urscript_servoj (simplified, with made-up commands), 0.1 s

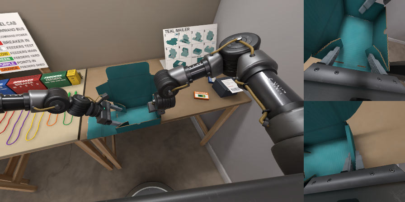R joints 92 11 -115 109 -65 -33 -3, 532 -79 46, 45 7 -89, 15 -99 0, 9. L joints 85 42 -117 107 -19 4 -112, 504 117 45, 11 -70 -71, -99 -15 0, 87. Torso joints 780. Base. Camera 127 -9 611, 63 -7 -77, -11 -99 0
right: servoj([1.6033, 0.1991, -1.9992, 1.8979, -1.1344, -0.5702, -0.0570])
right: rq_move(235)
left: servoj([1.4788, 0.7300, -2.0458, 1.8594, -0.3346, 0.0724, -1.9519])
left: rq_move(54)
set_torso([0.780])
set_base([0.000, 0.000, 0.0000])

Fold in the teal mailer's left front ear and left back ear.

right: servoj([1.6008, 0.1997, -2.0008, 1.8965, -1.1316, -0.5738, -0.0602])
right: rq_move(244)
left: servoj([1.5001, 0.7625, -2.0448, 1.8829, -0.3523, 0.0846, -1.9405])
left: rq_move(144)
